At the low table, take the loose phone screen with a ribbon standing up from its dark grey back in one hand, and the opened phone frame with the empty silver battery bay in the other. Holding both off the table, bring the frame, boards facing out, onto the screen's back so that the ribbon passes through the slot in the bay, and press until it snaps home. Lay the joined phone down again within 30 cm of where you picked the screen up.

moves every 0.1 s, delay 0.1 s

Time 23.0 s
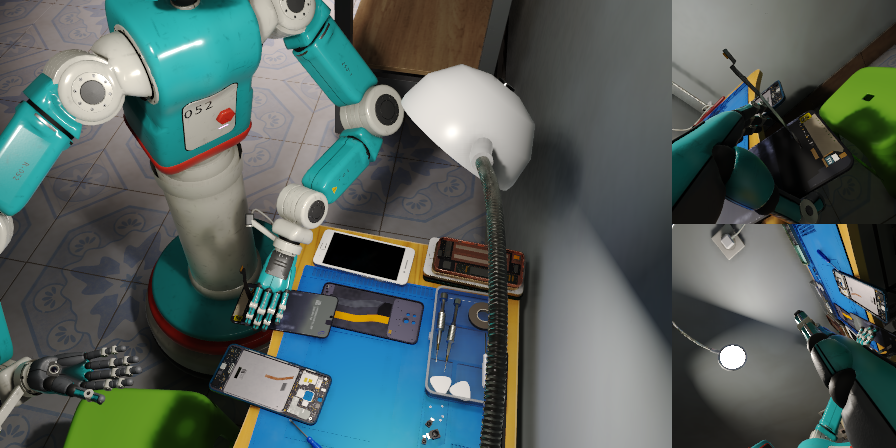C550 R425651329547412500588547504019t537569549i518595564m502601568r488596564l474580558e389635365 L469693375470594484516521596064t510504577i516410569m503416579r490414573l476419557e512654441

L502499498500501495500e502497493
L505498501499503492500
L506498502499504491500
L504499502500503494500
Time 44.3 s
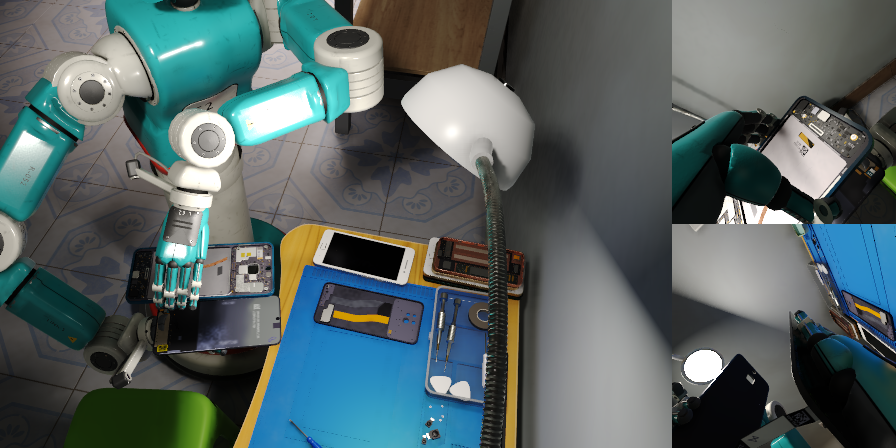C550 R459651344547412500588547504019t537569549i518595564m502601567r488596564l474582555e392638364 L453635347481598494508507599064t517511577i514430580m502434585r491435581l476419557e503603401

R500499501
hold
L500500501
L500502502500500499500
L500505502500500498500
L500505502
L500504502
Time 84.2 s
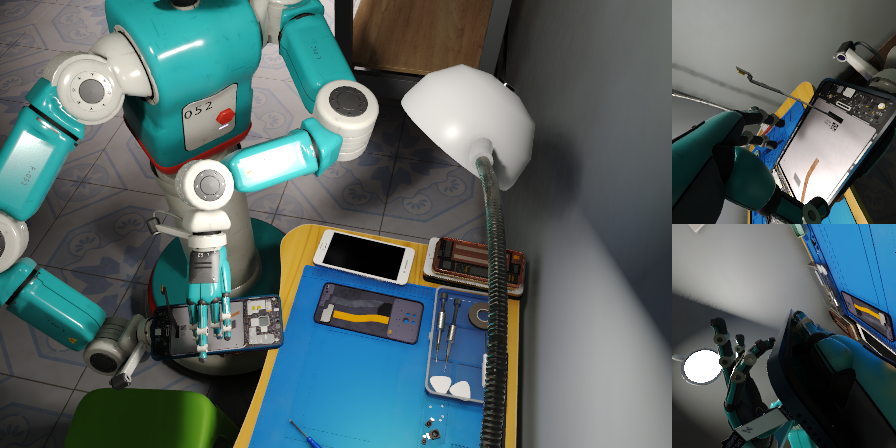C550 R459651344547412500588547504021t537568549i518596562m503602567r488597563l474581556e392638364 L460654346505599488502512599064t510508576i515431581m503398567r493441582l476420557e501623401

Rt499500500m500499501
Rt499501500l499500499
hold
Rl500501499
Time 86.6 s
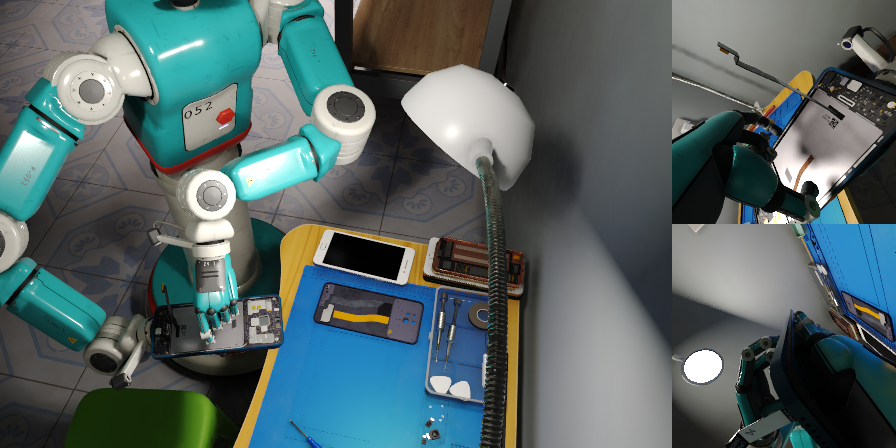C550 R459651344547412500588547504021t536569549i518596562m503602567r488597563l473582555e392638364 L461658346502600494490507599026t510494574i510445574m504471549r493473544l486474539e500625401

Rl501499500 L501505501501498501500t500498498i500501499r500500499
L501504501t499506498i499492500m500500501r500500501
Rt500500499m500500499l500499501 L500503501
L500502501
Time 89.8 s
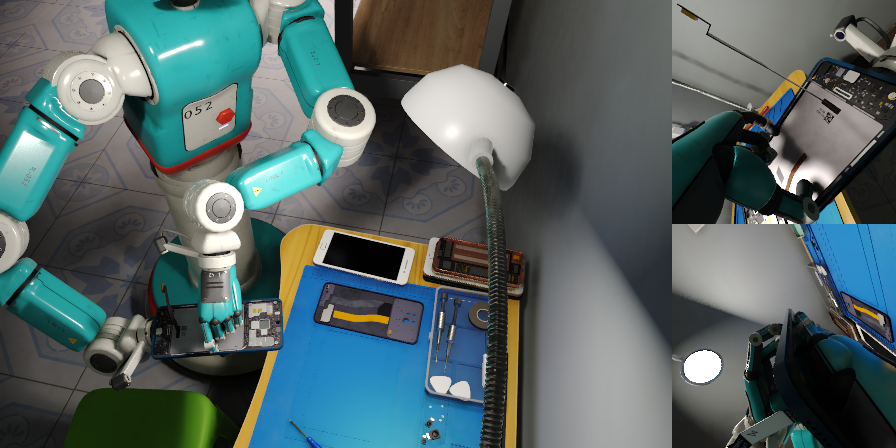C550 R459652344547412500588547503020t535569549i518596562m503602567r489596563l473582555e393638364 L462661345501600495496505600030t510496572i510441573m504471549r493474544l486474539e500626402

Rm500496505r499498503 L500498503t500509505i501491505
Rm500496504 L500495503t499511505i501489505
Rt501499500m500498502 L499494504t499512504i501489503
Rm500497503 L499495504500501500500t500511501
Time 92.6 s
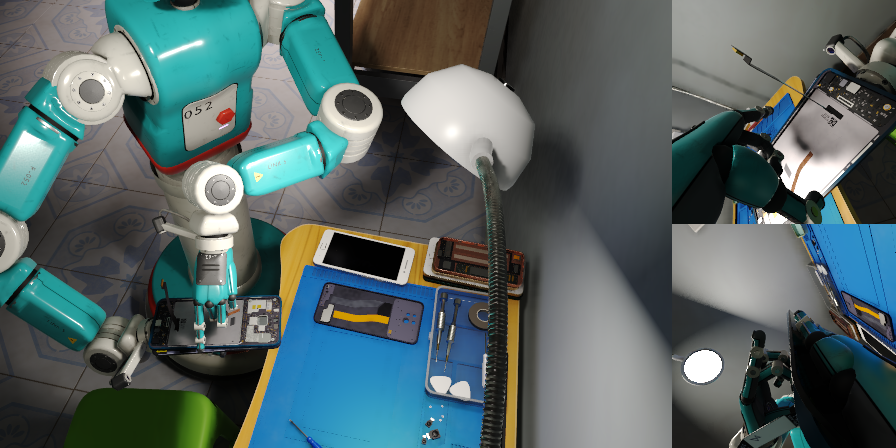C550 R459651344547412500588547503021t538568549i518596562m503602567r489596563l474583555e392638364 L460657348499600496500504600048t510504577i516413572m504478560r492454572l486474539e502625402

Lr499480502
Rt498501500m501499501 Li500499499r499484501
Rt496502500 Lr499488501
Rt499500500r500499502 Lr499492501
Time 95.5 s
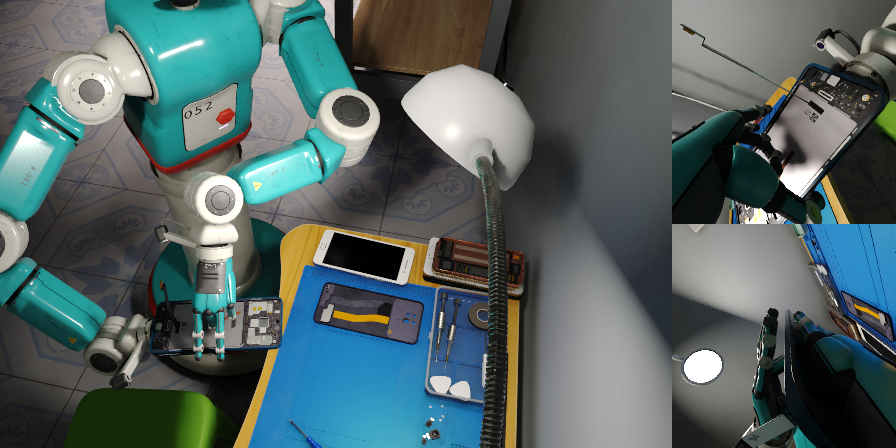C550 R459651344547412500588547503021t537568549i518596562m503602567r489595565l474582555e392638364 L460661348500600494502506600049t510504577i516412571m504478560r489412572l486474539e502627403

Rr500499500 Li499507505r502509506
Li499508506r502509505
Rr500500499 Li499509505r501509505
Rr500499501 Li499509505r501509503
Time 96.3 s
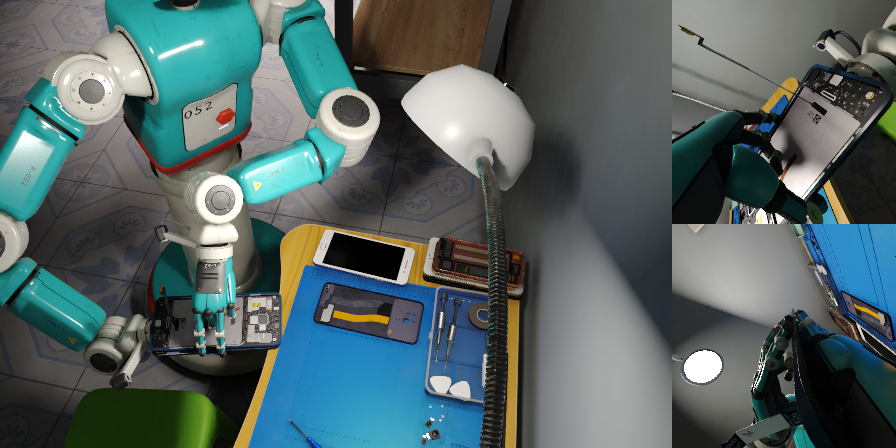C550 R459652344547412500588547504020t536569548i518596562m503602566r488595564l474582555e392638364 L460661348500600494503506600046t510506577i514424579m504478560r491426579l486474539e502627403

Rt501499501m500499501r501499501 L500500501
Rr501500500 Li500508503r502510502
hold
Rr501500501
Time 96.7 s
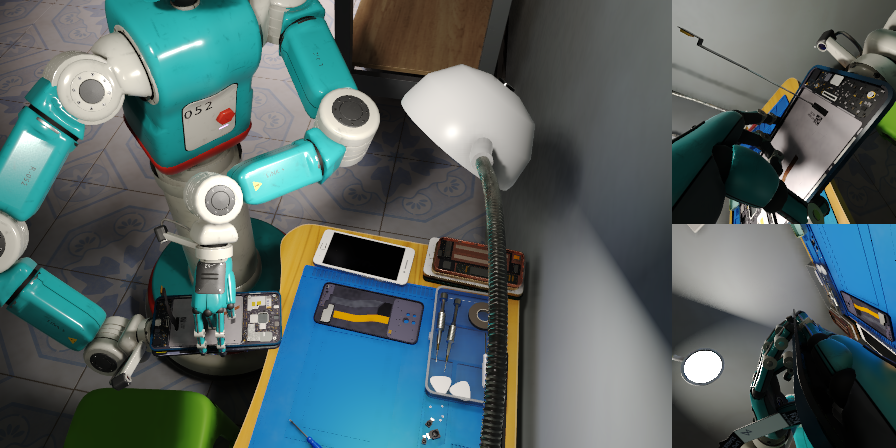C550 R459652344547412500588547504020t536569549i518596562m503602567r488595564l474582555e392638364 L460661348500600494503506600046t511507577i514425580m504478560r491428580l486474539e502627403

Rr500500501
Rt501499502r499500500 L500499501
L500498500
L500497499
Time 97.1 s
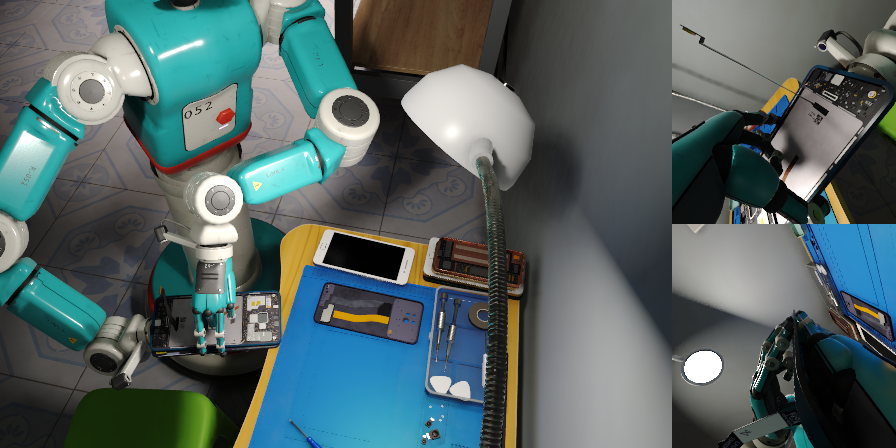C550 R459652344547412500588547504020t537569549i518596562m503601567r488595565l474582555e392638364 L460660347500600494502506600046t511507577i514426580m504478560r492429580l486474539e501627403

Rt502499501r500499500 L500496500
Rt501499501 L500495500499500500500
L500494500
Rt501500500r500502497 L500492501497500499500e501494499
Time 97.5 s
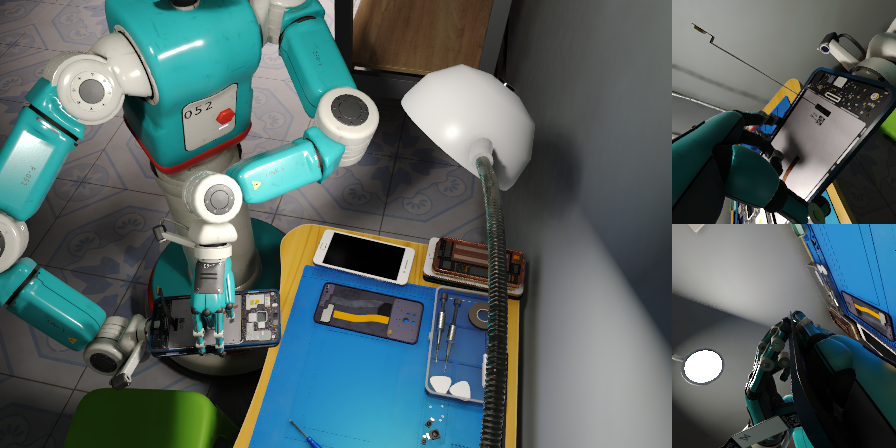C550 R459651344547412500588547504021t538568550i518596562m503601567r488593568l474582555e392638364 L460659347500600493502507600046t511508577i514426580m504478560r492429580l486474539e501626402

Rt499501499 L500491502496500499500
L500490502495499499500
L500489501495499498500
L500489501495499498500
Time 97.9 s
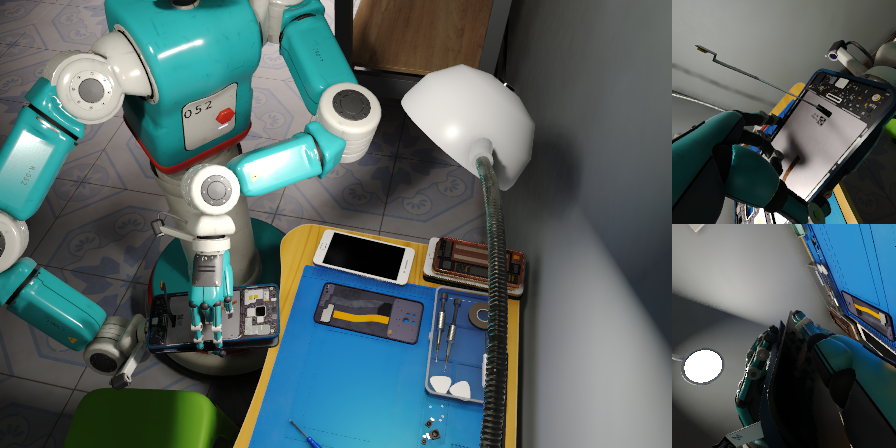C550 R459651344547412500588547504021t537568549i518596562m503601567r488593567l474582555e393638364 L460655347502599487502513599046t512508577i514426580m504478560r492429580l486474539e502624402

L500491502496500499500
L500494502
L500497502499500500500
hold
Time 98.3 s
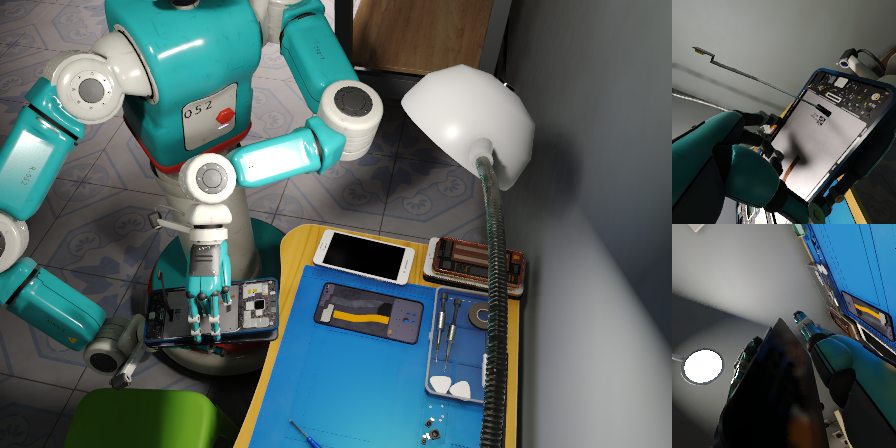C550 R459651344547412500588547504020t537568549i518596562m503601567r488593567l474582555e393638364 L460653347503599483502517599046t512508577i514426580m504478560r492429580l486474539e503624402

L500499501
L500500501
L500503501499500499500
L501506502
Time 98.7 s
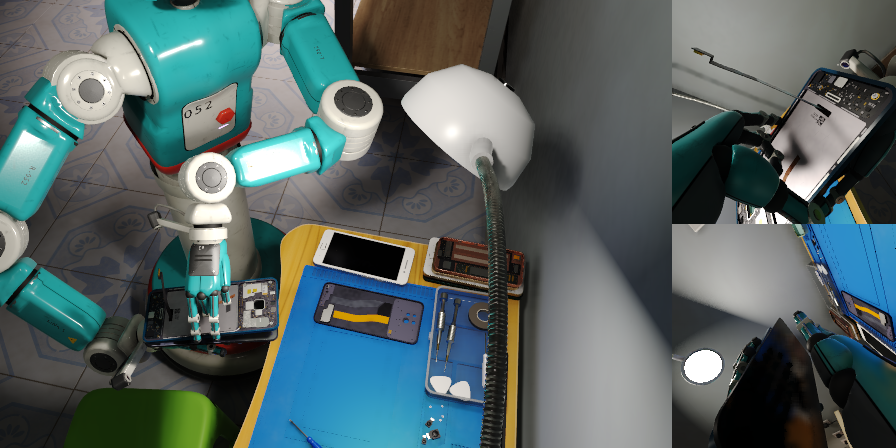C550 R459651344547412500588547504020t537568549i518596562m503601567r488593567l474582555e393638364 L460653347503598483502517598046t512508577i514426580m504478560r492429580l486474539e503624402

L501507502499500499500
L501508502
L500507501
L500506501499500500500
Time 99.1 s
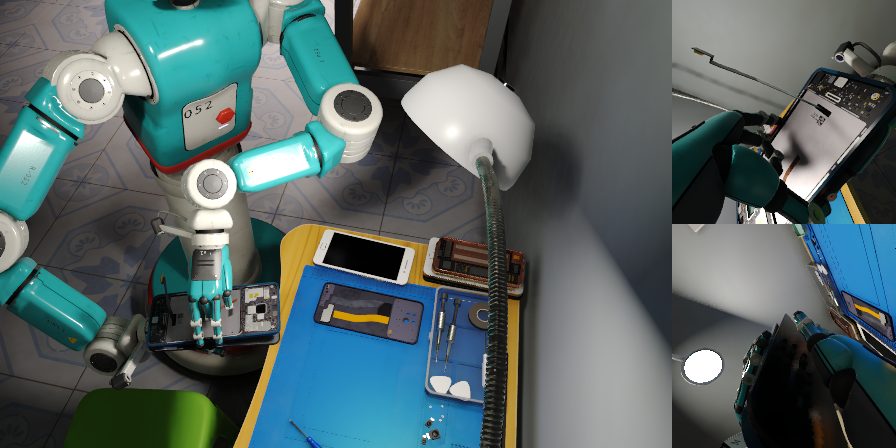C550 R459651344547412500588547504020t537568549i518596562m503601567r488593567l474582555e393638364 L460657347505598482502518598046t512508577i514426580m504478560r492429580l486474539e502626403

L501506502499500501500
L501505502500500502500
L501504501500500503500
L500504501
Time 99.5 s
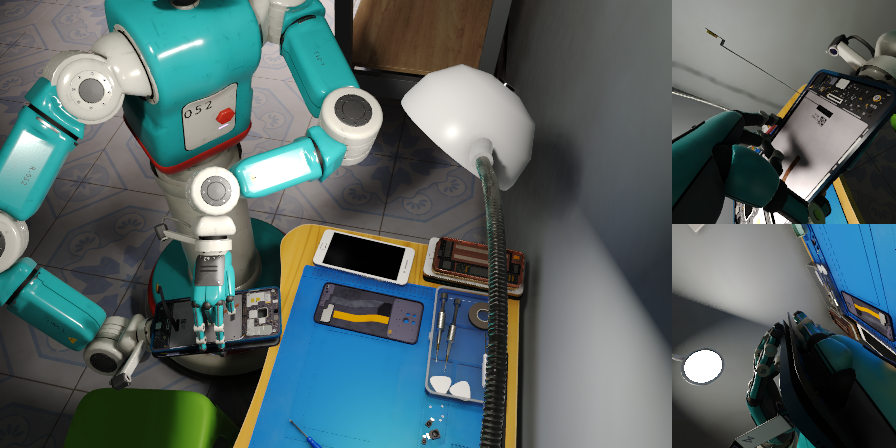C550 R459651344547412500588547504020t537568549i518596562m503601567r488594567l474582555e393638364 L460659347503598481502519598046t512508577i514426580m504478560r492429580l486474539e503628404

L500502502499500501500
Rr500502497
hold
hold
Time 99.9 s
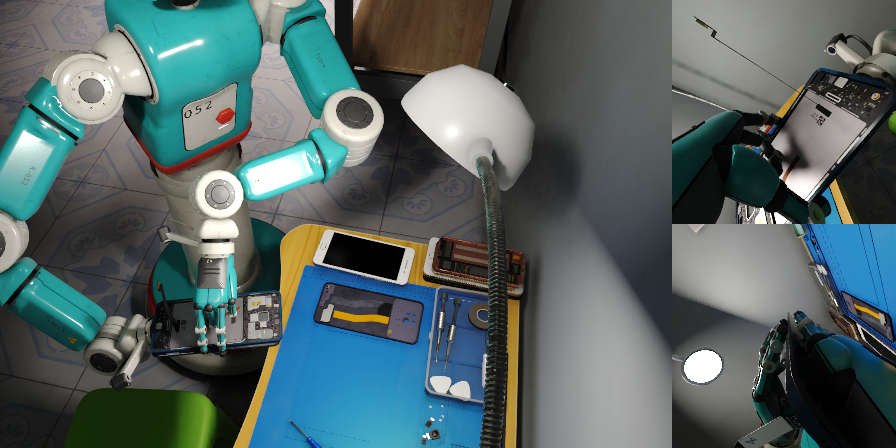C550 R459651344547412500588547503020t537568549i518596562m503601567r488595566l474582555e393638364 L460660347501598480501520598046t512508577i514427580m504478560r492429580l486474539e503629404

Rr500502497 L500500501
L500501500
Rr500501497 L500501500
Rr500501497 L500501500
Rr499501498
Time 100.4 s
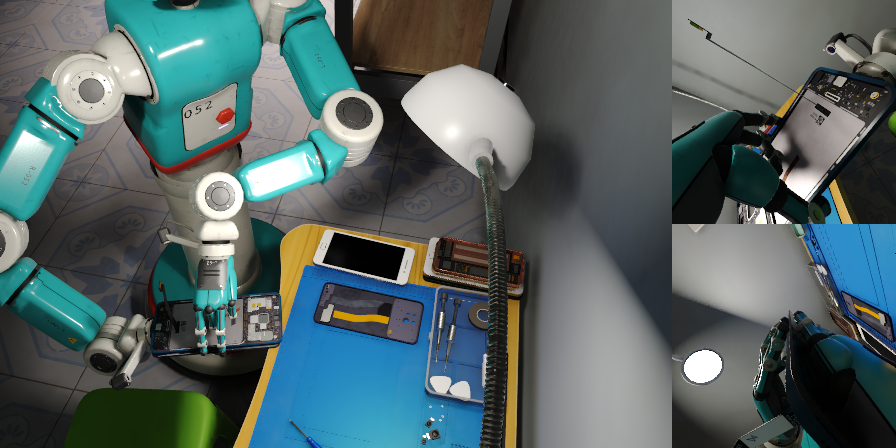C550 R459652344547412500588547503020t537568549i518596562m503601567r489596564l474582555e393638364 L460661346501598480501520598046t512508577i514427580m504478560r492430580l486474539e503629404

Rr499500498 L500500500
Rr499500498 L500500499
Rr499500497 L500500499
Rr499499499
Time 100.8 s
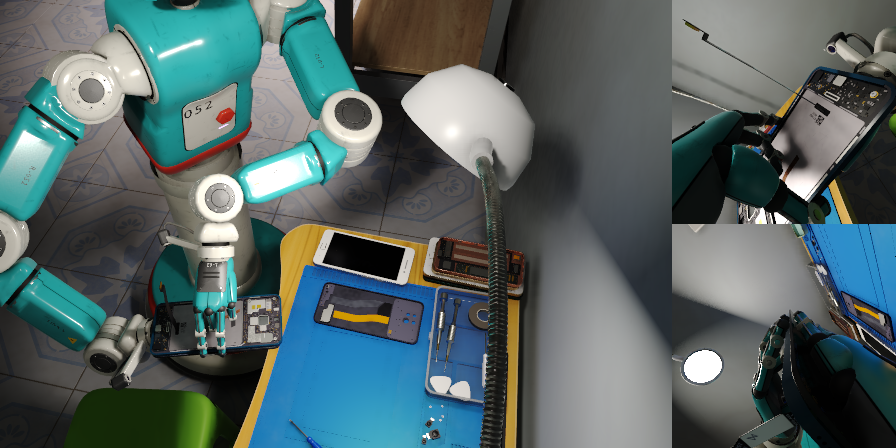C550 R459652344547412500588547503021t537569549i518596562m503601567r489596564l474582555e393638364 L460661346501598480501520598045t512507577i514427580m504478560r492430580l486474539e503629404

Rr499500497 L500500501
Rm499499501r499501499
Rr500502499
hold
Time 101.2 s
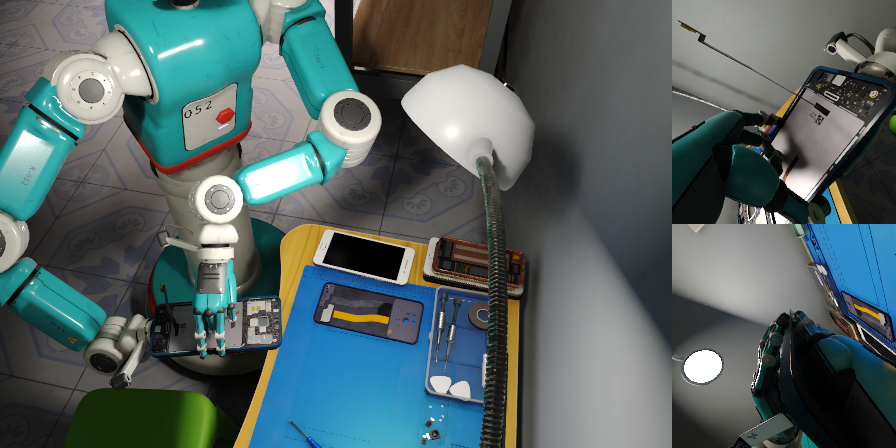C550 R459652344547412500588547503021t537569549i518596562m503602566r488597561l474583555e393638364 L460661346501598480501520598045t512507577i514427580m504478560r492430580l486474539e502629404

Rm499499502r501499502 L500499502
Rr500498503 L500497503500499500500
Rr500498503 L501496503500498500500
Rm500499501 L500495502500498500500
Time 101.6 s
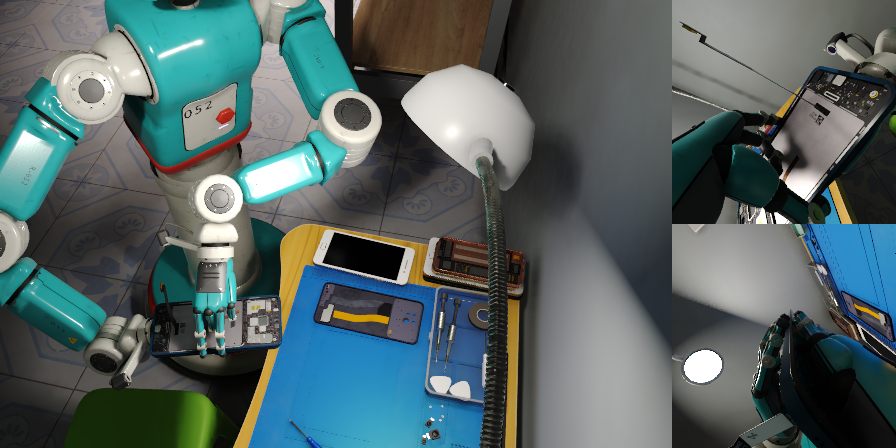C550 R459651344547411500588547504021t537569549i518596562m502602567r488596563l474582555e393638364 L460661346501598480500520598045t512507577i514427580m504478560r492430580l486474539e503629404

Rm500501499 L500494502
L500493502
L500492501
Rm501501498 L500490500500501499500
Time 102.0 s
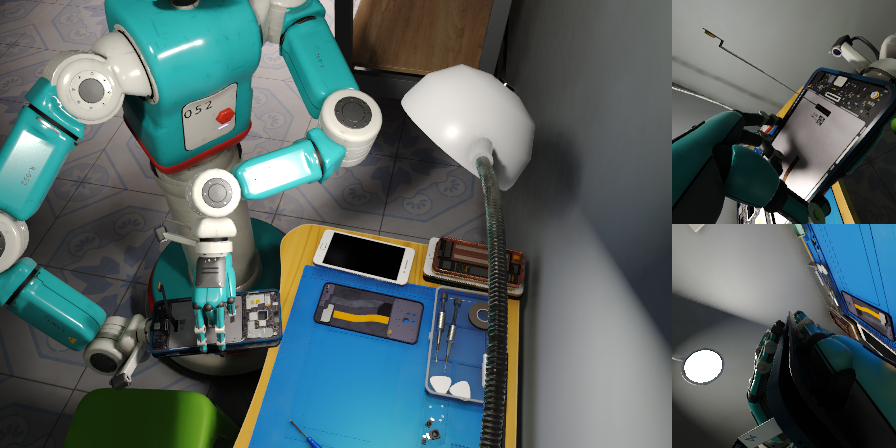C550 R459651344547412500588547504021t537569549i518596562m502602567r488596564l474582555e393638364 L460658346501598480499520598045t512507577i514427581m504478560r492430580l486474539e503628403

L500489500e501491497
L500489501500501499500
L499489501500502499500
Rm500501499 L499490501499502499500
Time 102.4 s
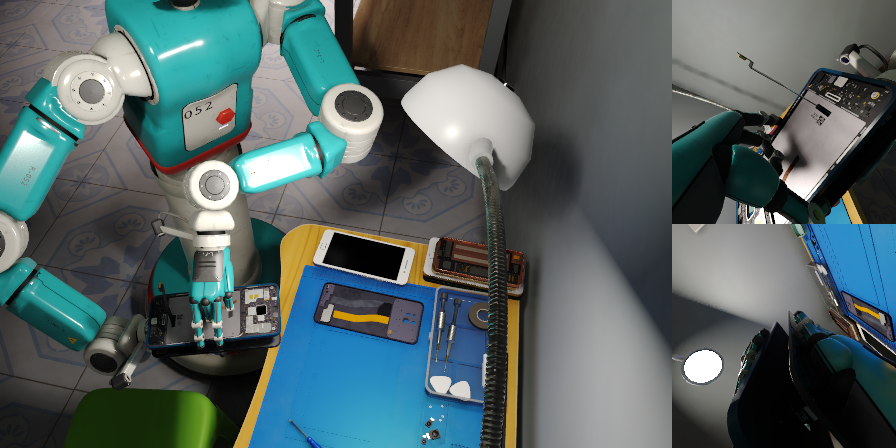C550 R459651344547412500588547503020t537569549i518596562m503601568r488596564l474582555e392638364 L460654346502598481501519598045t512507577i514427581m504478560r492430580l486474539e503624402

L500493501
Rm500501498
hold
hold
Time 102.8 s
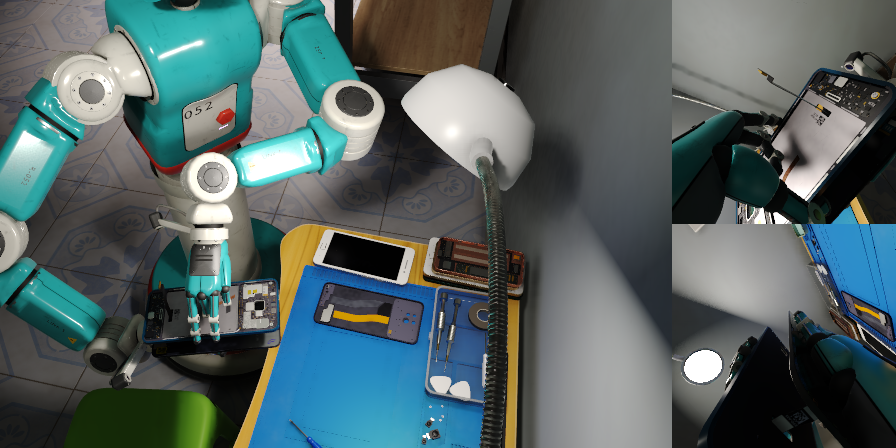C550 R459651344547412500588547503021t537569549i518596562m503601568r488596564l474582555e392638364 L460652346503598480502520598045t512507577i514427581m504478560r492430580l486474539e503624402

L500504502500499501500
Rm500501499 L500509502499498501500
L501511502499498501500
Rm500501498 L501510503499499502500
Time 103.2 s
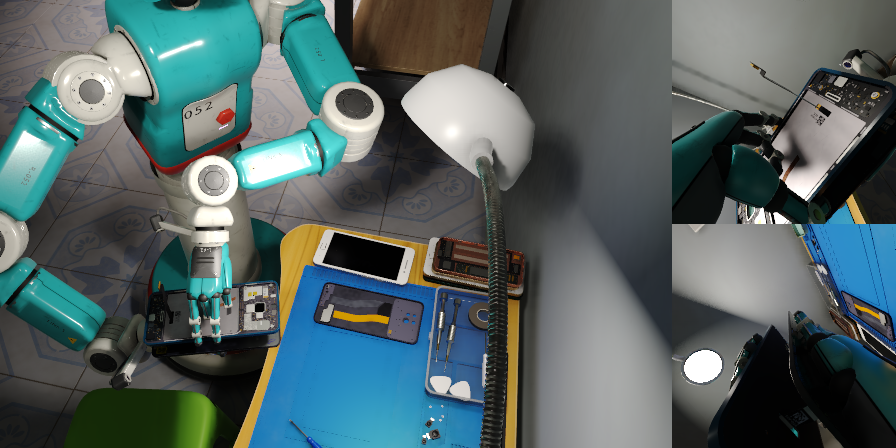C550 R459651344547412500588547504020t537569549i518596562m503601568r488596564l474582555e392638364 L460655346502598479500521598045t512507577i514427581m504478560r492430580l486474539e503626403

Rm500501498 L501508502
L500506501
Rm500501498 L500505501
L500504501
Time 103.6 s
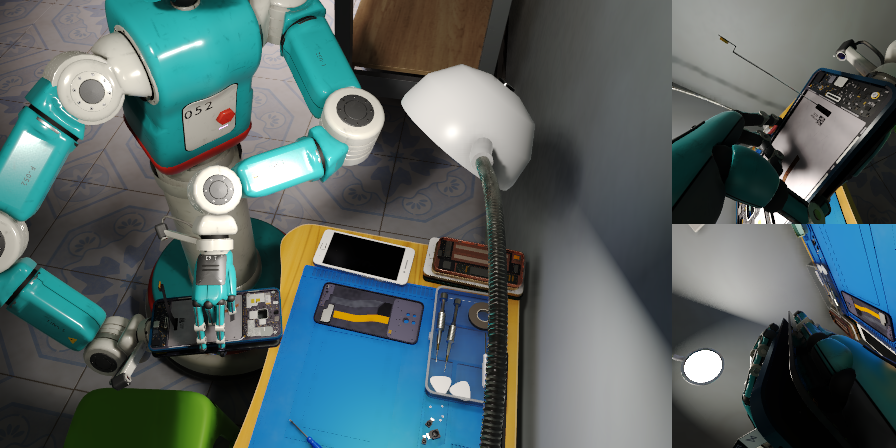C550 R459651344547412500588547504020t537569549i518596562m503601568r488596564l474582555e392638364 L460658346501598479500521598045t512507577i514427581m504478560r492430580l486474539e503628404

Rm500501499 L500502501500501500500
Rm500502498 L500501500500502500500
Rm499500500 L500502500
Rm500500499l499499501 L501502500
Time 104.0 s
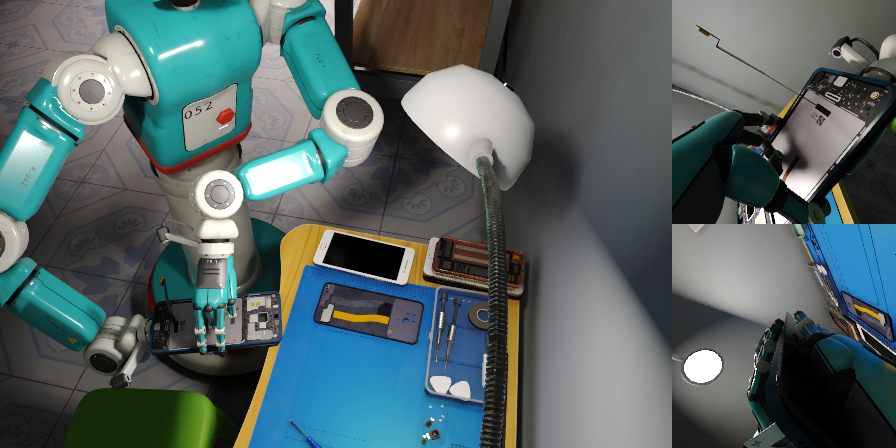C550 R459652344547412500588547503021t537569549i518596562m503602567r489597563l474583554e392638364 L460660346500598479501521598045t512508577i514427581m504478560r492430580l486474539e503629404

L501502500
L500501500i500506502
Rl500499501
Rm500500501 L500500501
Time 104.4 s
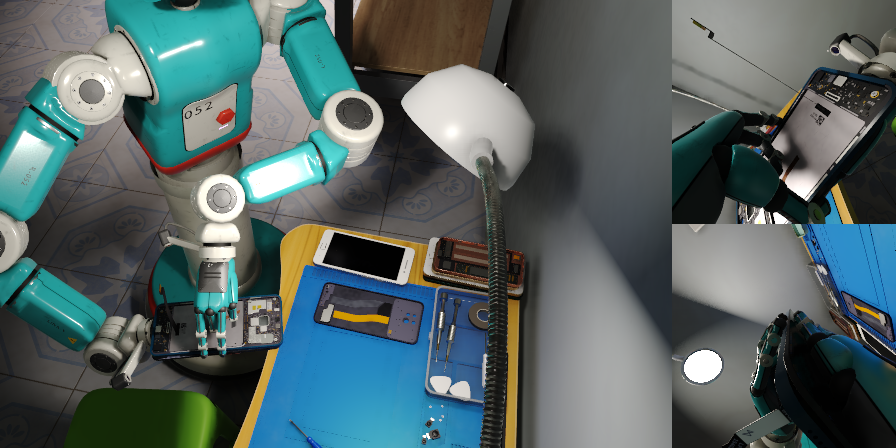C550 R459651344547412500588547503021t537569549i518596562m503602566r488596564l473582555e392638364 L460661345500598479501521598045t512507577i514427581m504478560r492430580l486474539e503629404

hold
hold
Rl501499501 Lm500497505
hold
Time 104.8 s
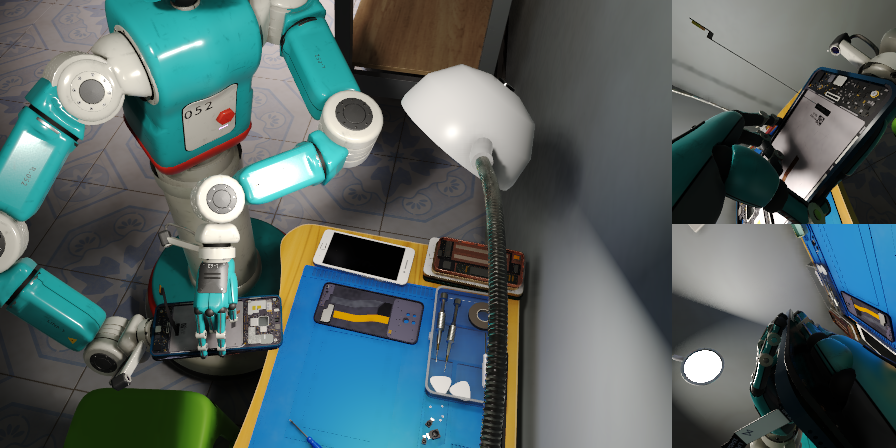C550 R459652344547412500588547503021t537569549i518596562m503602567r488596564l473581556e392638364 L460661345500598479501521598045t512507577i514427581m504478561r492430580l486474539e503629404

Lm500498505
Lm499499504
Rr500499501l500499501
Lm500499503
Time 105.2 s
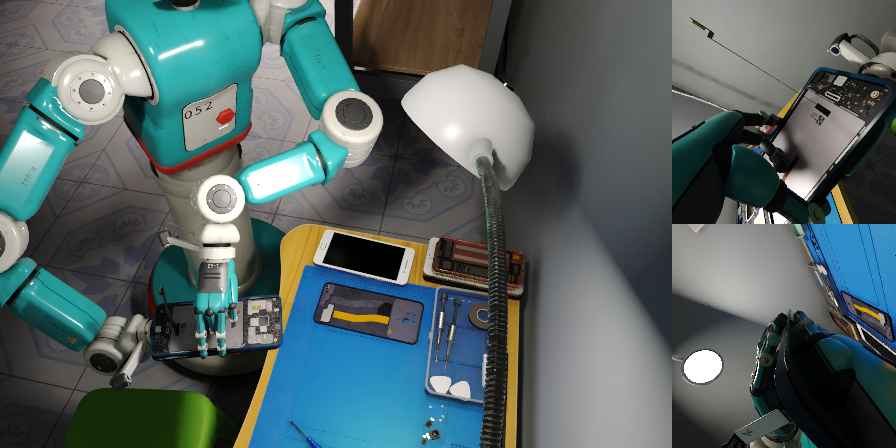C550 R459652344547412500588547503021t537569549i518596562m503602567r488596564l474581556e392638364 L460661345500598479501521598046t512507577i514427581m503475567r492430580l486474539e503629404

Rl500499502 Lm500499503
Rr499499501l500499501
hold
Rr499498501
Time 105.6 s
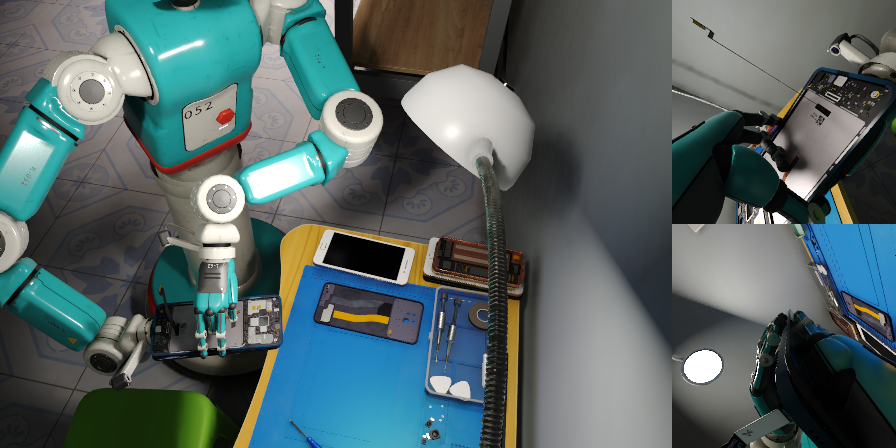C550 R459652344547412500588547503021t537569549i518596562m503602567r488596564l474581557e392638364 L460661345500598479501521598047t512507577i514427581m503474570r492430581l486474539e503629404

Rr500499501
Rt499500500 L500500501m500499503
Rr500501500
Rr500500501 L500501501m500498503
Rr500500501l500500499 L500503500m500497504
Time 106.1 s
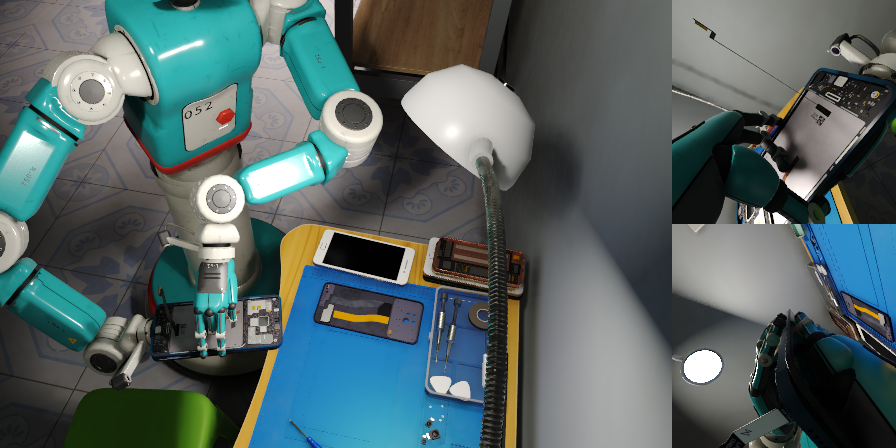C550 R459652344547412500588547503020t535569549i518596562m503602567r488596564l474581557e393638364 L460661345500598479501521598046t512507577i514428581m503475571r492430581l486474539e503629404

L500504500
Rt501500500m499498502r500498502 L500505501m500496504
Rr500499500l499500499 L500506501
Rm499498501r500497503l499500499 L500506501
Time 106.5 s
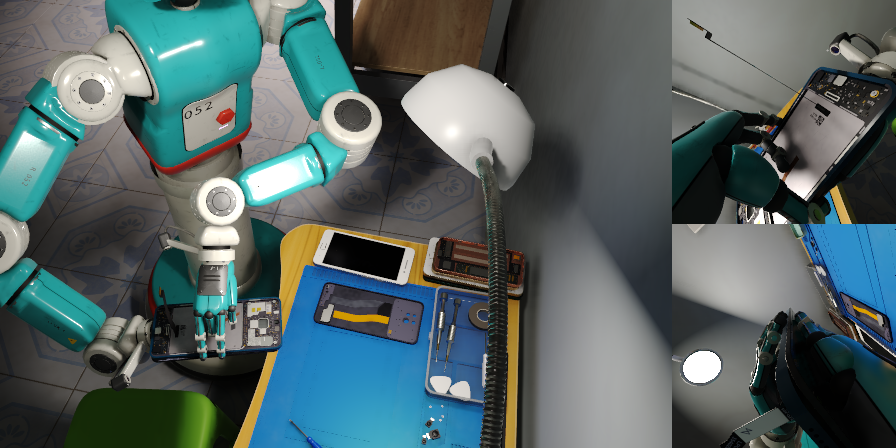C550 R459652344547412500588547503021t537569549i518596562m503602567r488596564l474581556e393638364 L460662345500598479501521598046t512507577i514428581m503475570r492431581l486474539e503630404

Rm499499500r500499500l499500499
Rr500497503l499500499 L501505502
Rm499500500r500499500l499500498
Rm500499502r500497503l498500498
Rm500499502r500499500l498500498
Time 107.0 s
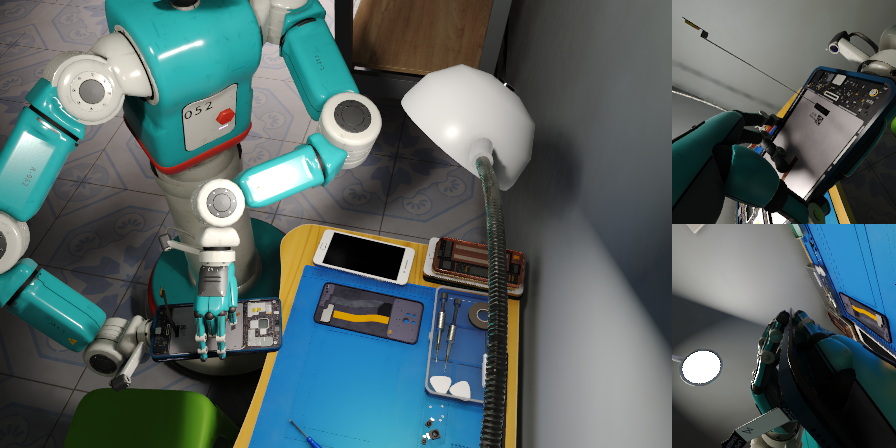C550 R459652344547412501588547503021t537569548i518596562m503602565r488597563l474582555e393638364 L460662345500598479501521598046t512507577i514428581m503475569r492431581l486474539e503630404

Rr501496502l498500498 L500506501
Rm500498502r501498500l499501497 L500508501
Rt500499501m500497503l499501497 L500508501m500499503r501506501
Rr500498501l499500498 L501509501
